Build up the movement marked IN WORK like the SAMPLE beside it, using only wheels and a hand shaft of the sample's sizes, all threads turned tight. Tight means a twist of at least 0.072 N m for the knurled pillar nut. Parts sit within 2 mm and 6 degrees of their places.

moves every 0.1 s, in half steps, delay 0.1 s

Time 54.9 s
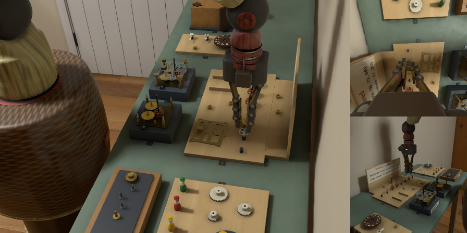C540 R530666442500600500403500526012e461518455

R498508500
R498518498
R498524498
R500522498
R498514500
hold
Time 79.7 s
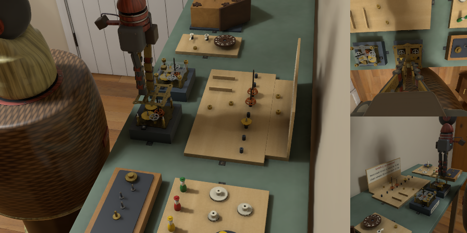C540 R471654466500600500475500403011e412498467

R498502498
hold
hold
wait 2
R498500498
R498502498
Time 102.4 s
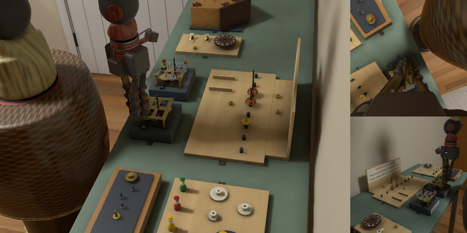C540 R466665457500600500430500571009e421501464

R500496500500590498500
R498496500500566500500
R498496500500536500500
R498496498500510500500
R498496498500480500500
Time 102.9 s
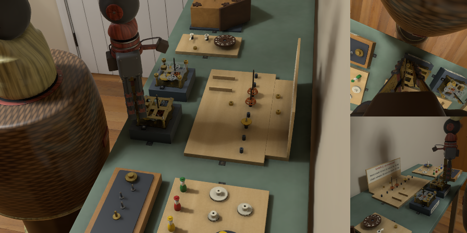C540 R466665457500600500482500598016e421501464

R498496498500454500500
R498498498500424500500
R498498498500402500500
R498498498502390500500
R498498498502388500500
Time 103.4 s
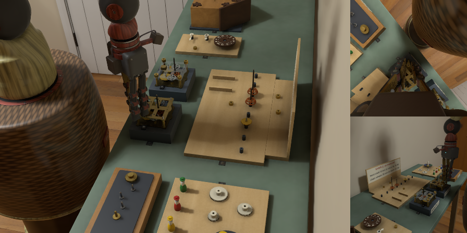C540 R466665457500600499431500573016e421501464

R498498498500388500500
R498498498500388500500
R498496498500388500500e496502501
R497496496502388500500
R498496498502388500500
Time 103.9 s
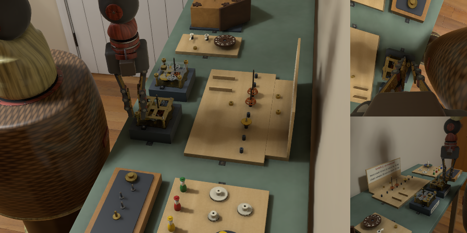C540 R466665457500600499401500483016e421501464

R498498498500388500500
R500498498500386500500
R500498498500386500500
R500498498500388500500
R498498498500388500500
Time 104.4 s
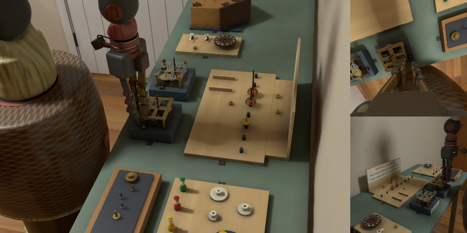C540 R466665457500600500460500408016e421501464

R498498498500388500500
R500496498502388500500
R500498500502388500500
R500498500500388500500
R498498500500386500500
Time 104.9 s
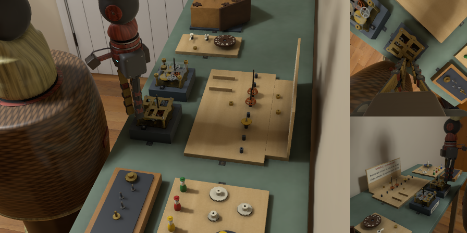C540 R466665457500600500554500416016e421501464

R498496500500386500500
R498498498500388500500
R498498498500392498491
R498498500500410500500
R498498500500434500500
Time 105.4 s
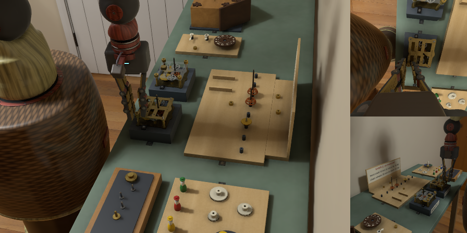C540 R466665457500600500599500488016e421502464

R498498500500464500500
R498498498
hold
hold
hold
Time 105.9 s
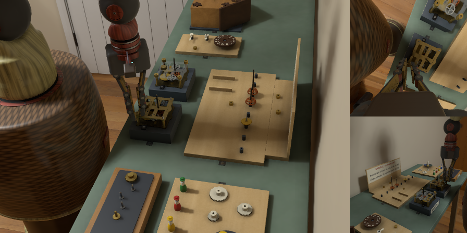C540 R466665457500600500598500519010e421502464

hold
R498498498502522500500
R498498498500546500500
R498498498500576500500
R498496498500598500500
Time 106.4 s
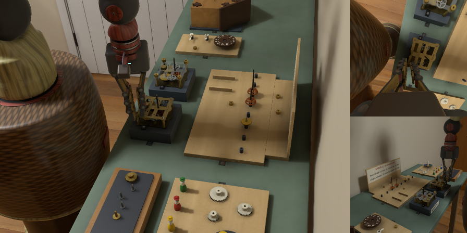C540 R466665457500600500600500498009e421502464

R498496498500610500500
R498496498500612500500
R498496498500612500500
R498496498500612500500
R498496498500612500500
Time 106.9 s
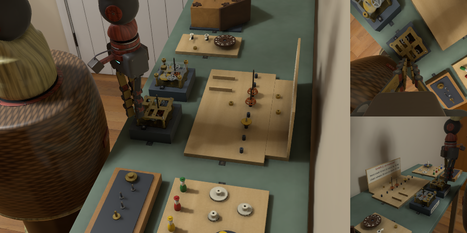C540 R466665457500600500556500417009e421502464

R498496498500612500500
R498496498500614500500
R498496500500614500500
R498496500500612500500
R498496500500612500500
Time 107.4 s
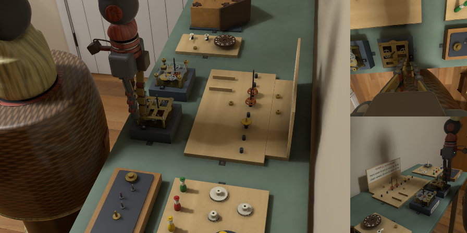C540 R466665457500600500471500404009e421502464

R498496500500612500500
R498496500500612498500
R498496500500612498500
R498496500500608500500
R498496500500584500500
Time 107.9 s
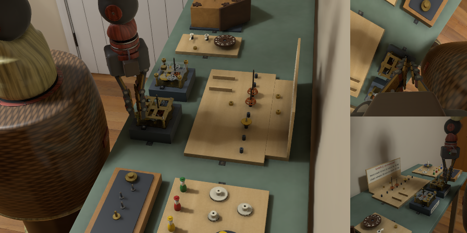C540 R466665457500600499404500471009e421502464

R498496500500556500500
R498496500500540498500
R498496500500538498500
R498496500500538500500
R498496500502542500500
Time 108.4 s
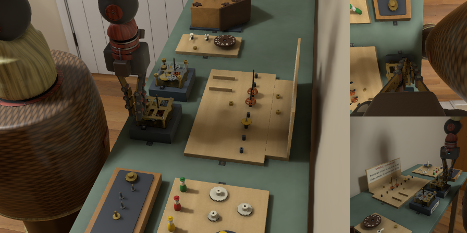C540 R466665457500600499403500524009e421502464

R498496500502566500500
R498496500500592498500
R498496500500608500500
R498496500500608500507
R498496500500590500500
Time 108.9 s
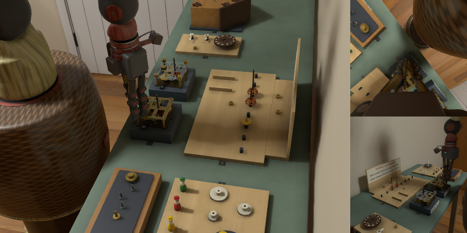C540 R466665457500600500437500578009e421502464

R498496500500566500500
R498496500500536500500
R498494500500510500500
R498496498500480500500
R498496498500456500500
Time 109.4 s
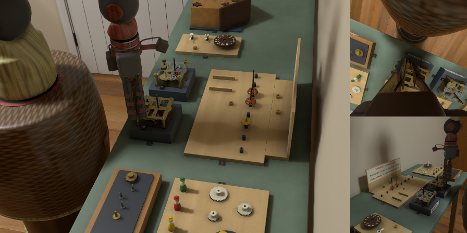C540 R466665457500600500480500598016e421501464

R498498498500426500500
R498498498500402500500
R498498498500390500500
R498498498502388500500
R498498498502386500500
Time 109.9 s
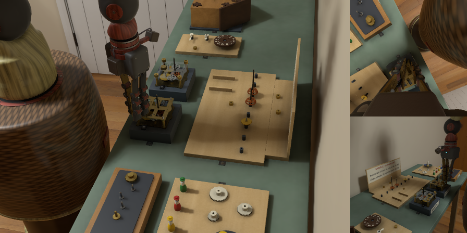C540 R466665457500600499419500558016e421501464

R497498496500386500500
R498496498500388500500
R498496498500388500500
R498498498502388500500
R500498498502388500500
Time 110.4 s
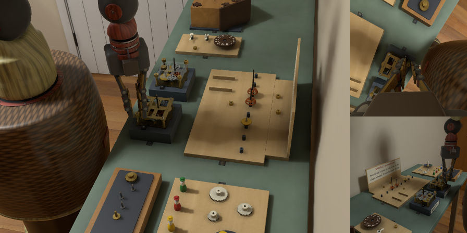C540 R466665457500600500407500464016e421501464

R500498498500388500500
R500496498500388500500
R498498498500388500500
R498498498500388500500
R498498498500386500500
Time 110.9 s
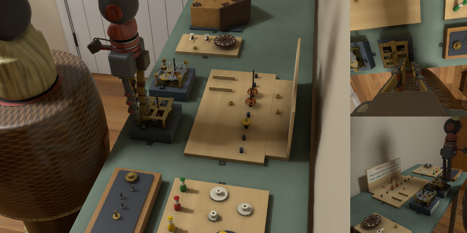C540 R466665457500600500478500402016e421501464

R500496500500386500500
R500498500500388500500
R500498498500388500500
R498498498502388500500
R498496498502388500500
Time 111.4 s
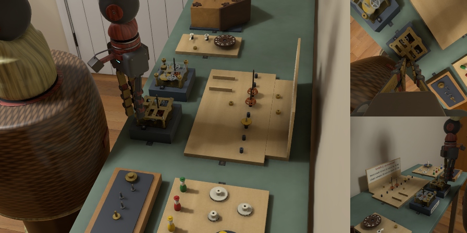C540 R466665457500600500570500428016e421501464

R498498500500388500500
R498498500500390500484
R498498500500410500500
R498498498500434500500
R498498498500464498500
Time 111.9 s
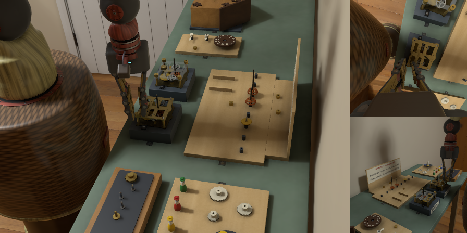C540 R466665457499600500600501503016e422501464

hold
hold
hold
hold
hold
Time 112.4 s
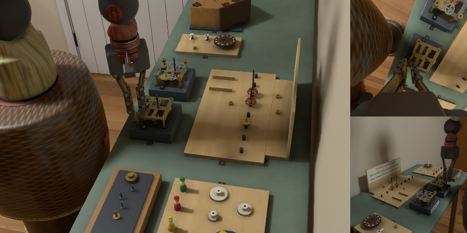C540 R466665457500600500598500519009e421501464

R498498500500522500500
R498498498500546500500
R498498498500576500500
R498498498500598500500
R498498498500608500500
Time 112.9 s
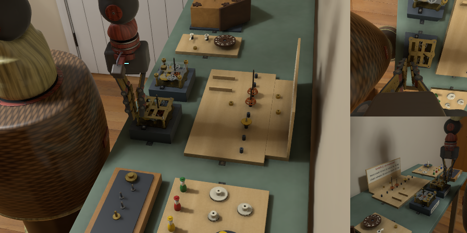C540 R466665457500600500598500481009e421501464

R498498498500610500500
R498498498500612500500
R498498498500608500500
R498498498500584500500
R498498500500556500500
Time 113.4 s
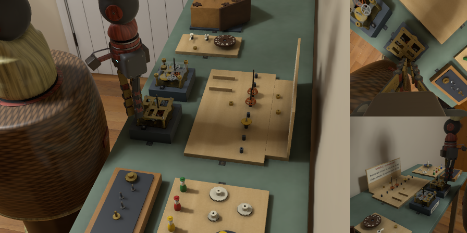C540 R466665457500600500542500409009e421502464

R498498500500540500500
R498498500500536500500
R498498500500536500500
R498498500500542500500
R498498500500566500500
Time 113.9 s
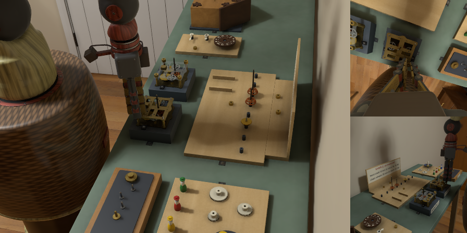C540 R466665457500600500506500400009e421502464

R498498500500592500500
R498498500500608500500
R498496500500612498500
R498496500500612498500
R498496500500612498500
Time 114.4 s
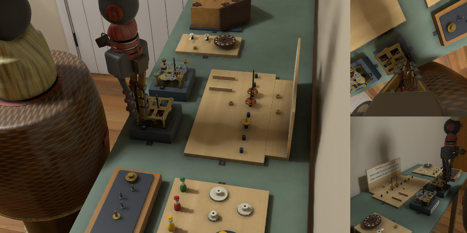C540 R466665457500600499430500429009e421502464

R498496500500612500500
R498496500500608500500
R498496500500590500500
R498496500500568498500
R498496500500546498500
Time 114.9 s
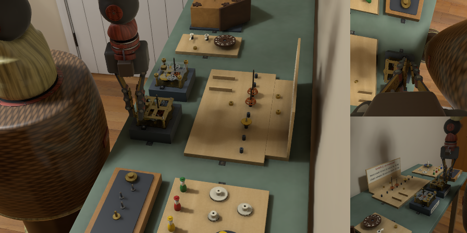C540 R466665457500600500400500509009e421502464

R498496500500532500500
R498496500500526500500
R498496500500524500500
R498496500500524500500
R498496500502526500500
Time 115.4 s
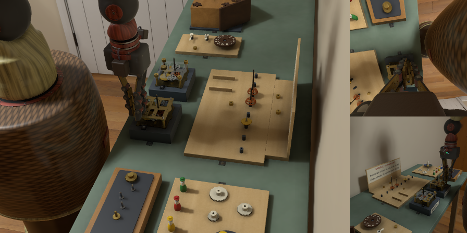C540 R466665457500600499407500536009e421502464

R498496500502526500500
R498496500500526500500
R498496500500524500500
R498496500500524500500
R498496500500526500500
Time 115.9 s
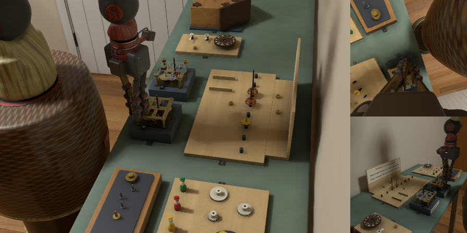C540 R466665457500600500417500556009e421502464

R498496500500526500500
R498496500500526500500
R498496500500524500500
R498496500500524500500
R498496500500526500500
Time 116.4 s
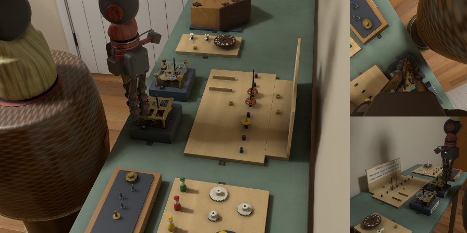C540 R466665457500600500432500573009e421502464

R498496500500526500500
R498496500500524500500
R498496500500518498500
R498496500500514498500
R498496500500510500500
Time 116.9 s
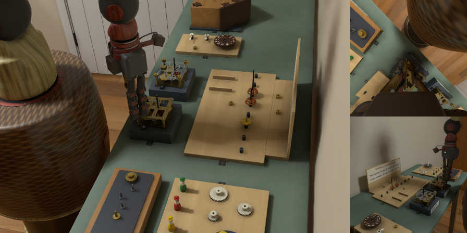C540 R466665457500600500447500585009e421502464

R498496500500508500500
R498496500500508500500
R498496500502508500500
R498496500502510500500
R498496500500510500500
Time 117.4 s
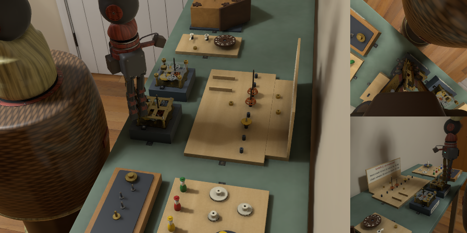C540 R466665457500600500453500588009e421502464

R498496500500508500500
R498498500500498500500
hold
hold
hold
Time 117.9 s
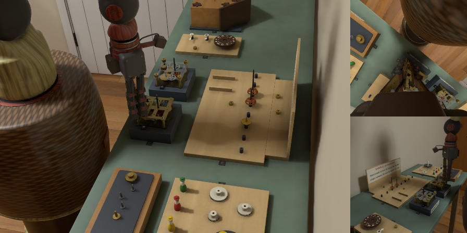C540 R466665457500600500456500590009e421502464

hold
R498498500500516500500
R498498500500528500500
R498498500500524500500
hold
hold
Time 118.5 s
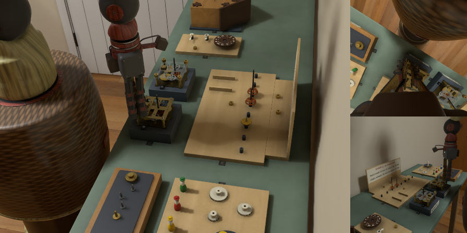C540 R466665457500600500468500595009e421502464

hold
R498498500502502500510
R498498500502502500507
hold
hold
hold
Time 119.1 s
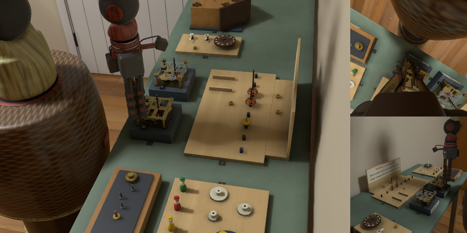C540 R466665457500600500469500595015e421502464

hold
hold
hold
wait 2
R498482498500488500500
R498466498500474498504
